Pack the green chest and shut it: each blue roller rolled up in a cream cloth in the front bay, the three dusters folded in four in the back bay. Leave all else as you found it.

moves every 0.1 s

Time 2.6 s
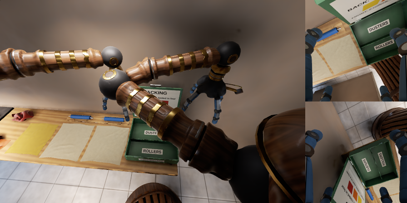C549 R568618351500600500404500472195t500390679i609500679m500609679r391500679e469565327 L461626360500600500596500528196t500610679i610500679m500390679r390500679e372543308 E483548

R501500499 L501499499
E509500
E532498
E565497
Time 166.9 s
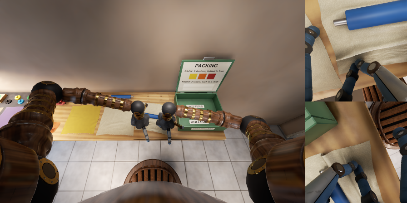C557 R524711331500600500403500475000t500491681i616500677m500504681r382500676e623633301 L481710334501600500591499542000t500509682i615500677m500497680r384500677e383602330 E500556

hold
hold
hold
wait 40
R501502499
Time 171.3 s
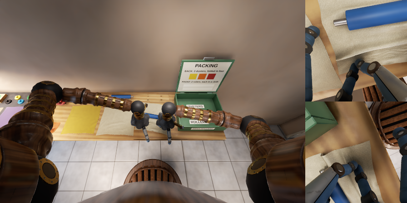C557 R524711331500600500403500475000t500491681i616500677m500504681r382500676e623633301 L481710334501600500591499542000t500509682i615500677m500497680r384500677e383602330 E500556

R501498499t500522486i504500499m500469480r498500499
R500492499t500514492i514500493m500483489r487500493
R500485500t500497499i525500485m500503496r476500485
R500482500t500502498i521500486m500503498r477500485
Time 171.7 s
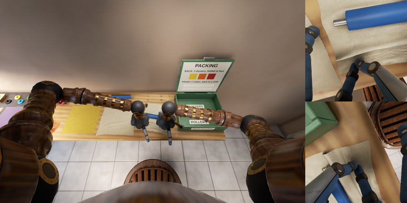C557 R524707331500600500403500475000t500491681i629500671m500506681r371500670e623632302 L481710333501600500591499542000t500509682i615500677m500497680r384500677e383602330 E500556

R500482500t500496498i516500488m500507497r485500489
R500482499t500500499i509500492m500502499r492500493
R501484499t500494499m500506499
R501485498t500498500i503500498m500503500r497500497 L500504500
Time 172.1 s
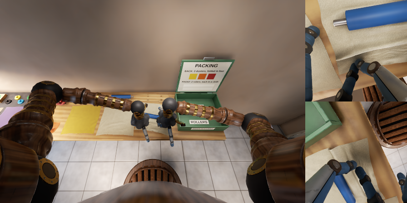C557 R524700331500600500403500475002t500489679i645500658m500511679r357500660e624630303 L481710333501600500591499542000t500509682i615500677m500497680r384500677e383602330 E500556

R502486498t500493500m500508500r496500496 L500504501
R503486497t500497500m500503500
R505486497t500493500m500508500 L500504502500500501500
R506485497t500497500m500503500 L500504503
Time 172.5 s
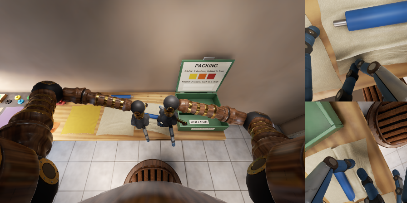C557 R525693330500600500403500475014t500483679i646500657m500517678r357500660e626628304 L481710334501600500591499542000t500509682i615500677m500497680r384500677e384602330 E500556

R506485496t500493500m500508500 L500504503
R506486495t500497500m500503501 L500504503
R506487495t500493500m500508500 L499504503
R506488495t500497500m500503500 L499504503
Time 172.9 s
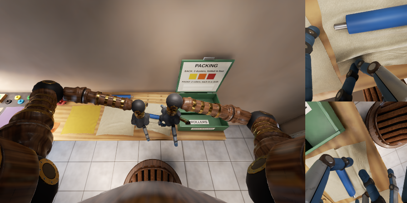C557 R528687328500600500403500475027t500477679i646500657m500523679r357500660e628626303 L481710335500600500591500541000t500509682i615500677m500497680r384500677e384602330 E500556

R506489495t500493500m500508500 L500504503
R507490496t500497500m500503500 L500504503
R506491496t500494500m500507500 L500504503
R505492496t500497500m500503500 L500504503
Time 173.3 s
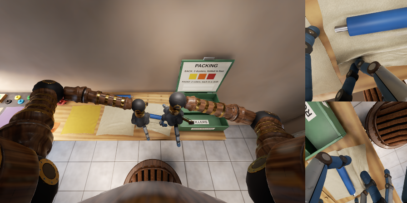C557 R531683327500600500403500475039t500471679i646500657m500529678r357500660e631624302 L481710337500600500591500541000t500509682i615500677m500497680r384500677e385601331 E500556

R504494497t500495500m500506500
R503496497m500504501 L499504502
R502497498
hold
